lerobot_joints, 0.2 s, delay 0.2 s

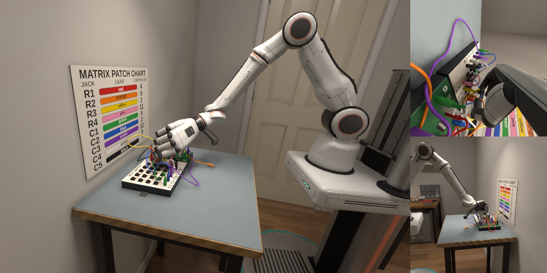R joints 13 32 115 -51 -53 -23, 747 -13 75, 83 -14 -54, 16 99 0, 5, tips 25 48 154, 26 85 156, 9 62 105, -14 57 94, -30 55 84. Torso joints 516. Base. Camera 557 677 413, 0 -94 -34, -100 -3 9
{"j1.pos": 13.5, "j2.pos": 32.4, "j3.pos": 115.3, "j4.pos": -51.0, "j5.pos": -53.1, "j6.pos": -22.7, "grip.pos": 3, "thumb_x.pos": 24.5, "thumb_y.pos": 47.7, "thumb_z.pos": 154.4, "index_x.pos": 25.6, "index_y.pos": 85.0, "index_z.pos": 156.1, "middle_x.pos": 8.9, "middle_y.pos": 62.1, "middle_z.pos": 105.3, "ring_x.pos": -14.1, "ring_y.pos": 56.8, "ring_z.pos": 94.0, "little_x.pos": -29.8, "little_y.pos": 55.1, "little_z.pos": 84.5, "t1.pos": 516.2, "forward.pos": 0.0, "left.pos": 0.0, "turn_left.pos": 0.0}

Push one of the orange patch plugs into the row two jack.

{"j1.pos": 13.4, "j2.pos": 33.8, "j3.pos": 114.2, "j4.pos": -50.6, "j5.pos": -53.3, "j6.pos": -23.2, "grip.pos": 3, "thumb_x.pos": 24.4, "thumb_y.pos": 47.8, "thumb_z.pos": 153.6, "index_x.pos": 25.4, "index_y.pos": 85.3, "index_z.pos": 156.2, "middle_x.pos": 8.6, "middle_y.pos": 62.0, "middle_z.pos": 104.8, "ring_x.pos": -14.3, "ring_y.pos": 57.1, "ring_z.pos": 93.9, "little_x.pos": -29.3, "little_y.pos": 55.2, "little_z.pos": 83.9, "t1.pos": 516.2, "forward.pos": 0.0, "left.pos": 0.0, "turn_left.pos": 0.0}
